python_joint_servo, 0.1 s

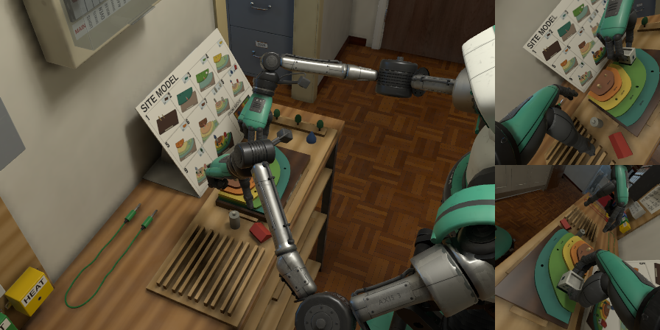R joints 77 23 -54 56 93 -85 -65, 608 -101 94, 0 0 -100, -1 100 0, 27, tips 15 25 124, 24 67 125, 7 67 125, -10 42 59, -22 40 53. L joints 64 36 -43 100 51 -83 21, 578 122 144, -2 1 -100, -92 40 2, 96, tips 15 13 123, 24 -106 124, 6 -106 125, -10 -40 66, -22 -39 60. Torso joints 230. Base. Camera 190 780 973, 33 -63 -70, -90 -43 -4
right.servo_j([1.352, 0.408, -0.951, 0.983, 1.618, -1.475, -1.135])
right.gripper.move(0.027)
right.move_thumb(0.015, 0.025, 0.124)
right.move_index(0.024, 0.067, 0.125)
right.move_middle(0.007, 0.067, 0.125)
right.move_ring(-0.010, 0.042, 0.059)
right.move_little(-0.022, 0.040, 0.053)
left.servo_j([1.113, 0.630, -0.759, 1.754, 0.893, -1.449, 0.368])
left.gripper.move(0.096)
left.move_thumb(0.015, 0.013, 0.123)
left.move_index(0.024, -0.106, 0.124)
left.move_middle(0.006, -0.106, 0.125)
left.move_ring(-0.010, -0.040, 0.066)
left.move_little(-0.022, -0.039, 0.060)
torso.move(0.230)
base.move(0.000, 0.000, 0.000)

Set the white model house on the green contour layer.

right.servo_j([1.337, 0.418, -0.950, 1.002, 1.610, -1.454, -1.144])
right.gripper.move(0.012)
right.move_thumb(0.016, 0.031, 0.123)
right.move_index(0.023, 0.064, 0.125)
right.move_middle(0.007, 0.064, 0.125)
right.move_little(-0.021, 0.041, 0.054)
left.move_thumb(0.015, 0.012, 0.123)
left.move_index(0.024, -0.106, 0.125)
left.move_little(-0.021, -0.039, 0.060)
